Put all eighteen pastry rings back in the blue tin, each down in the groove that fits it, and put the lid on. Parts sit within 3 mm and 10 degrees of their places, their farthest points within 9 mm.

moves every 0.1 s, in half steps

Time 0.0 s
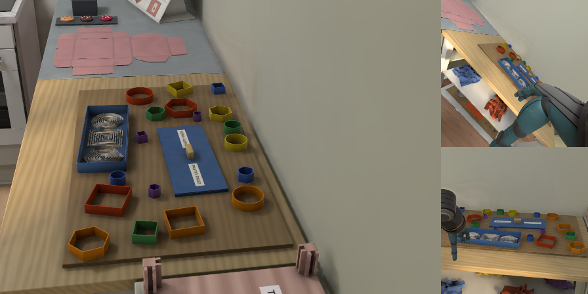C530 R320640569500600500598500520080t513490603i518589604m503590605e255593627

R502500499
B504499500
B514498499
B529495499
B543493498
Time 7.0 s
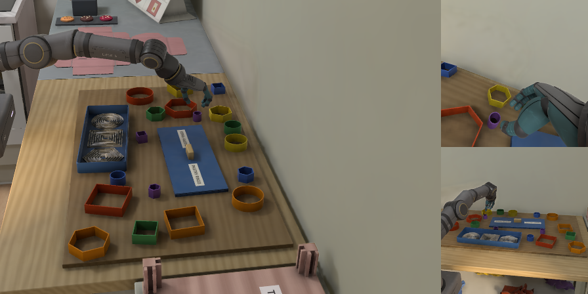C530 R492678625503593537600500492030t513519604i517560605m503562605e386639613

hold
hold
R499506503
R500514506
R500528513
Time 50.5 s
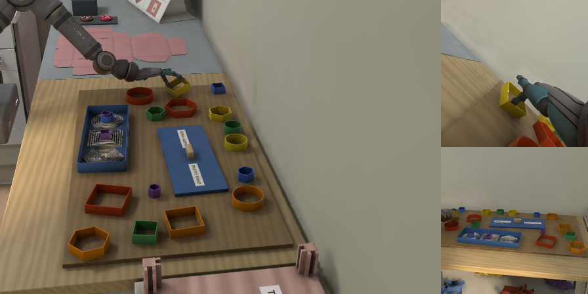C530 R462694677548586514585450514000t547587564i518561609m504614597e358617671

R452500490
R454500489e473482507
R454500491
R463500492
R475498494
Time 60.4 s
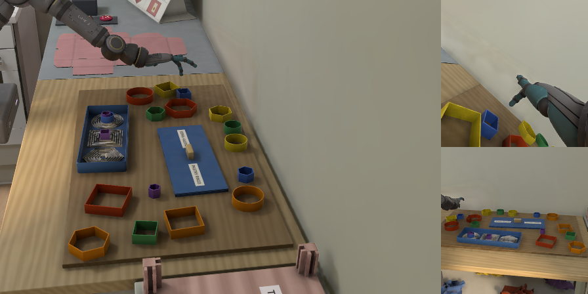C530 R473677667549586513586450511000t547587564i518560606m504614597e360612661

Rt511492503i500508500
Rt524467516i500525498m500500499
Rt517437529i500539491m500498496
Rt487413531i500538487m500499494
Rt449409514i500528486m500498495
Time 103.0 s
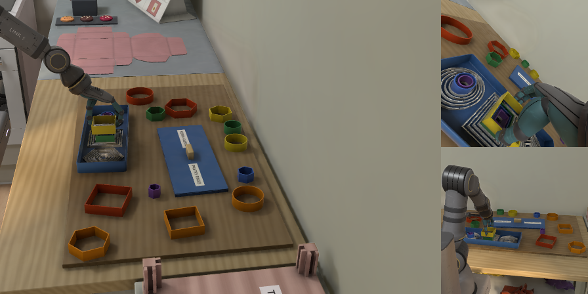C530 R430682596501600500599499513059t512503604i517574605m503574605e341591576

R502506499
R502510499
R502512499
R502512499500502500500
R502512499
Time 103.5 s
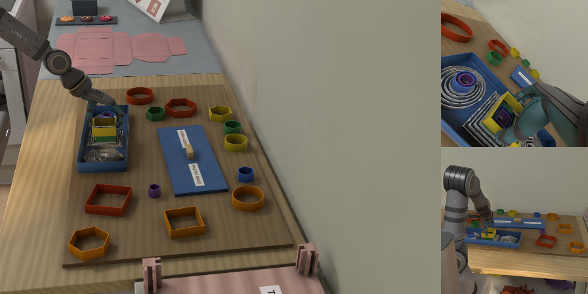C530 R430684596500600500599499513059t512503605i517574605m503574605e342592576

R502512499
R502514499
R502514499t502512500
R502514499
R502512499
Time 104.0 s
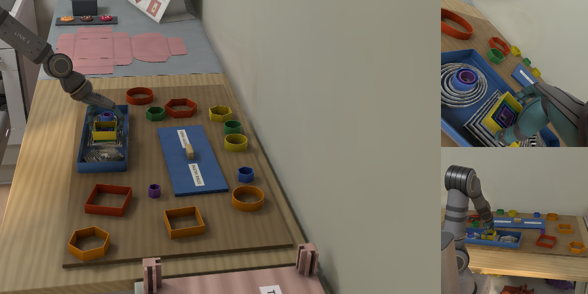C530 R430687596501600500599499512059t513503605i517574605m503574605e344592576

R500512500
R500512500
R500514500
R501514497
R502512499
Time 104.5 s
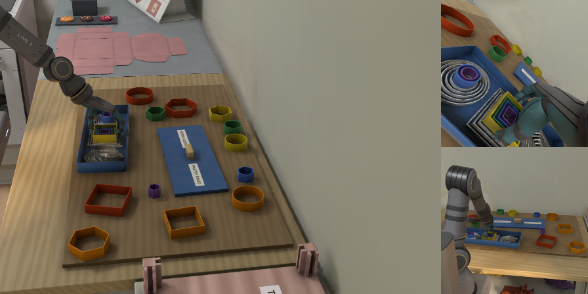C530 R430689596501600500599499512059t513503605i517574605m503574605e346592577

R500508500
R500504500
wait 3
Rt500506500i500496500m500498500
R502498499t500499500i500499500m500499500
Ri500501500m500501500
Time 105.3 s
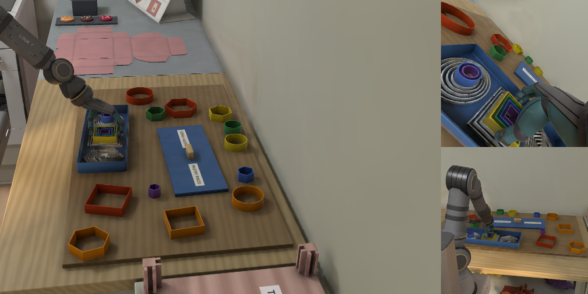C530 R430691596501600500599499512060t513502604i518574605m503575605e347593577

R502496499t500498500i500502500m500502500
Rt500499500i500503500m500503500
R501494497t500498500i500503500m500503500
R499492498t500496500i500505500m500505500
R500486500t500497500
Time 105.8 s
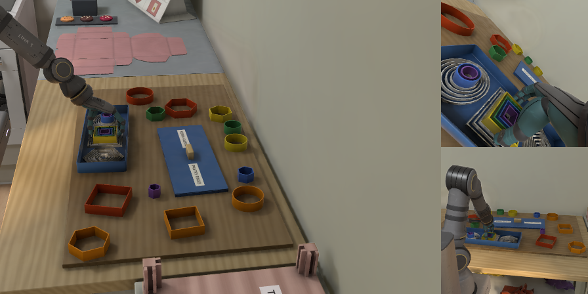C530 R430690596501600500599499512067t513499604i518578605m503578605e346592577

R500476500i500503500
R502466499
R501466497m500501500
R502470499
hold
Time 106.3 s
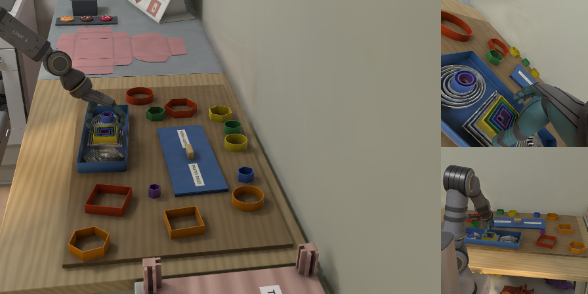C530 R430684596501600500599499512072t513497604i518581605m503581605e342591577

hold
hold
hold
R507498489t500504500i500497500m500497500
R515498478t500509500i500492500m500491500
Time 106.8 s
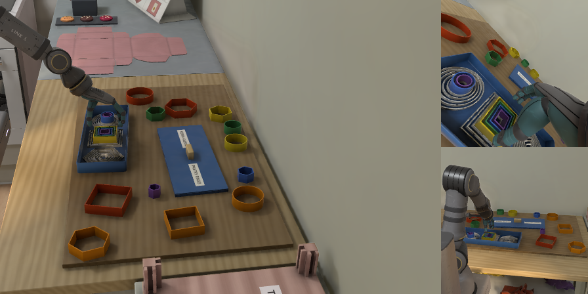C530 R431683596501600500599499512069t513498604i518580605m503580605e342591577

R528496454t500513500i500488500m500488500
R540494435500502500500t500512500i500488500m500488500
R556490412t500511500i500489500m500489500e530524430
R565488396500506500500t500511500i500494500m500497500e535532420
R572488387500508500500t500501500i500499500m500499500
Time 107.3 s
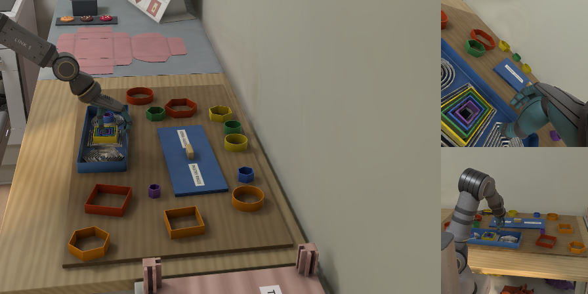C530 R440681580500600500599500510038t513515604i518565605m503566605e347595566

R575488382500508500500t500499500i500499500m500499500
R575488382500510500500t501514497i500488498m500493499
R575488382498510501500t500501500i500498500m500498500
R575488382498512501500t500508499i500494499m500497500
R576488384497512499500t500494501i500505501m500501501
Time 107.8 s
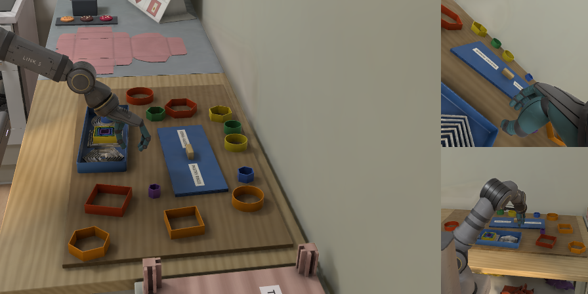C530 R456679556500600500600500503028t513520604i518559605m503563605e355605551

R575492382499512498500
R572496387499512498500
R567504396500512500500
R557512410500510500500e549570476
R540518435500508500500e536556483
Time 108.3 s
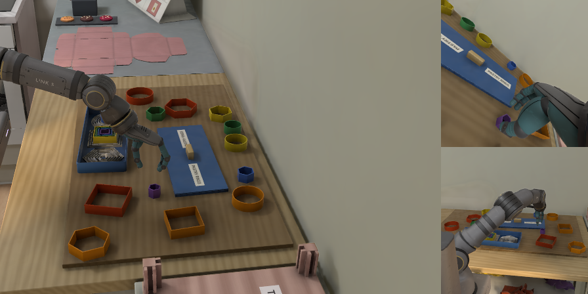C530 R470679535499600501600501495035t513516604i518563606m503563606e366618544

R524522460e523540488
R512516481
R506510494497502499500
R502502499
hold
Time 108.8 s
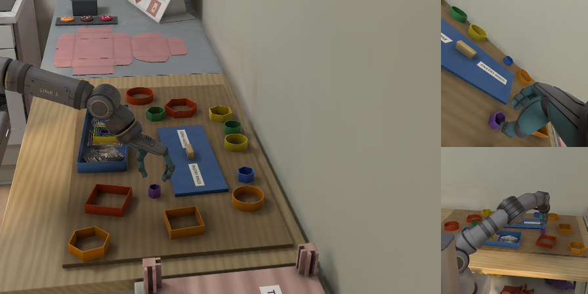C530 R472682531500600500600500493035t513516604i518563606m503563606e369623543

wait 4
R501498502
hold
hold
R498508501
R498516501500502500500
R498530501500504500500
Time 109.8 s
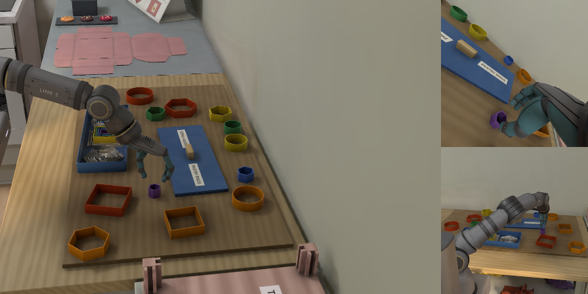C530 R471683531500600500600500493035t513516604i518563606m503563606e369623543

R500536500500506500500
R500538500
R500534500
R500528500
R501524502
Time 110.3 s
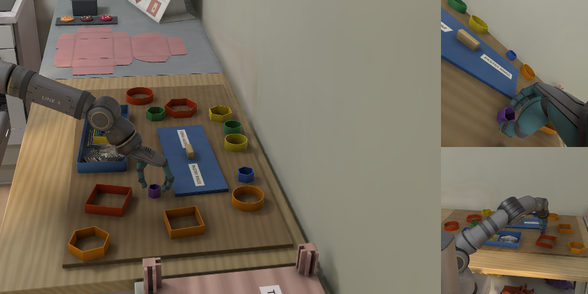C530 R471690531500600500600500490035t513516604i518563606m503563606e370624542

R501516502
hold
hold
hold
Rt500503500i500496500m500496500
Rt500505500i500494500m500494500
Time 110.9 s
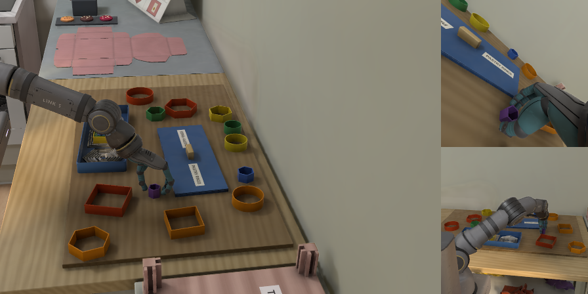C530 R471692531500600500600500490032t513517604i518561606m503562606e370625542

Rt500505500i500494500
Rt500505500i500494500m500494500
Rt500504500i500494500m500494500
Rt500499500i500499500m500494500
Rt500504499i500497499m500499499
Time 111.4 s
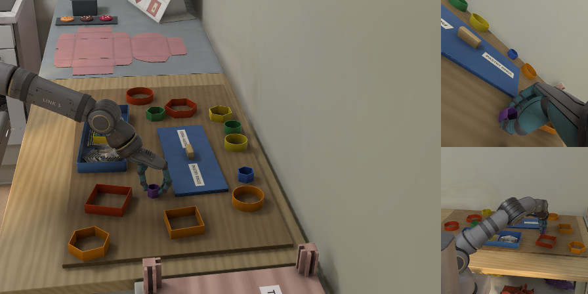C530 R471692531500600500600500490024t513518605i518556606m503555606e370625542

Rt500509498i500495498m500499498
R500498500t500514497i500493498m500499498
R500488500m500497499
R500476500t501512497i500493498m500496499
R500460500
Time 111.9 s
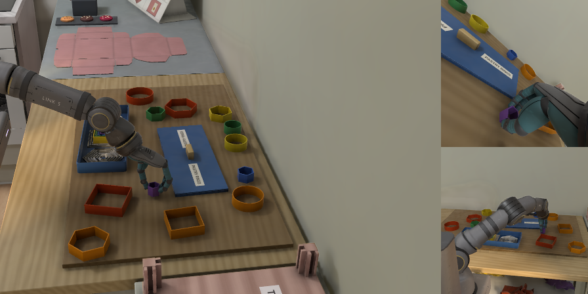C530 R471690531500600500600500490022t513521604i518555605m503556605e370624542

R496448506500496500500
R480440522500488500500
R460440542500476500500
R437450563500466500500
R424464574500458500500e428458481
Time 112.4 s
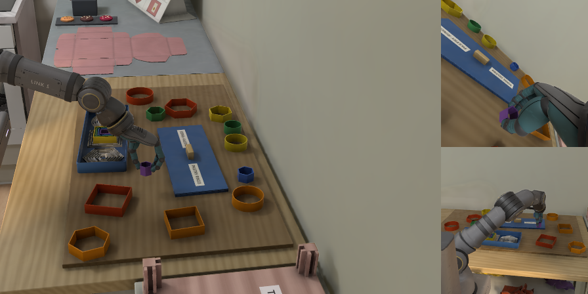C530 R466679536500600500600500501022t513521604i518555605m503556605e364618542

R419476582500454500500
R417486583501452502500
R416492585501452502500
R416498585501452502500
R416504585502452499500
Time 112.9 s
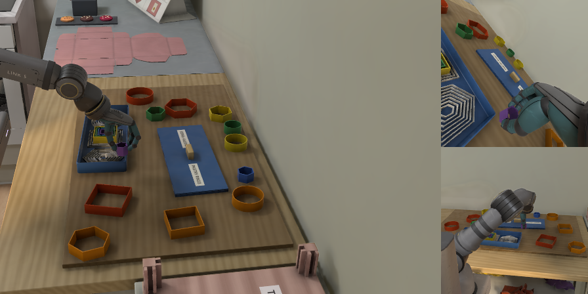C530 R448676555500600499593500536022t513521604i518555605m503556605e349611539

R417510583502454499500
R425518575503458501500e458510477
R436524565501464502500e470514477
R455528548501474502500t502511498i499492498e483516481
R472526529500484500500e493512487
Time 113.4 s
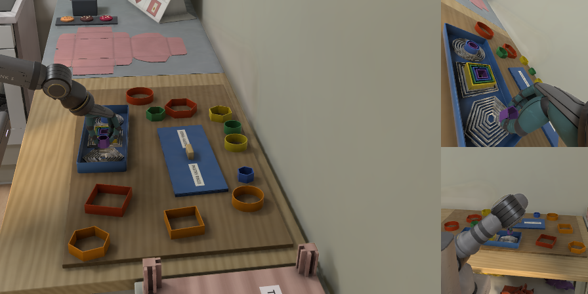C530 R435680568500600499582500558022t513521604i518555605m503556605e341612535

R486520515e497508492
Re501504496
R498504501501498502500
hold
hold
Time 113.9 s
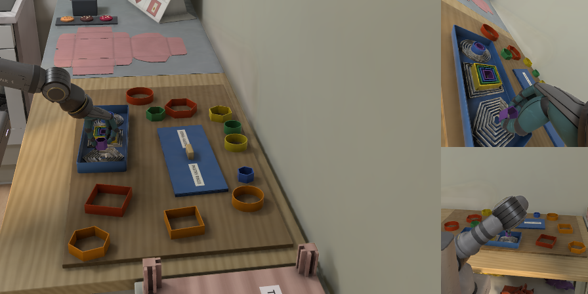C530 R433682570500600500579500561022t514521605i518555605m503556605e341613534

hold
R503502501
R503506501
R503508501503498501500
R503510501503496501500
R503512501
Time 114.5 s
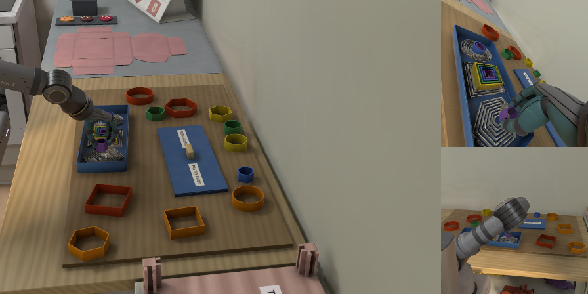C530 R433684570499600501578500562022t514521605i518555605m503556605e342614533

R503512501
R502512499
R502512499
R502514499
R500514500
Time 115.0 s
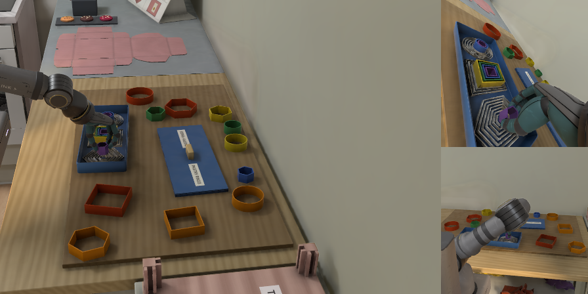C530 R433687570499600501578500562022t514521605i518555605m503556605e343616533

R500514500
R500514500
R503514501
R503514501
R500512500
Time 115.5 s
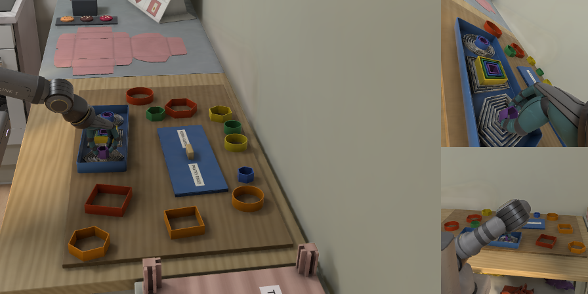C530 R433689570499600501578500562022t514521605i518555605m503556605e344616532

R500512500
R500508500
hold
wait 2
Rt500509498i500494498m500497499
Rt500503500i500498500m500499500
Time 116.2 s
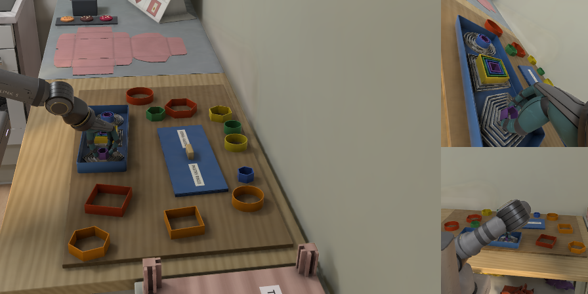C530 R433691570499600501578500562022t513521605i518555605m503556605e344617532

R500498500t500499500i500501500m500501500
R500496500t500499500i500501500m500502500
Rt500498500i500502500m500502500
R502494499t500498500i500503500m500503500
R502490499t500495500i500507500m500506500
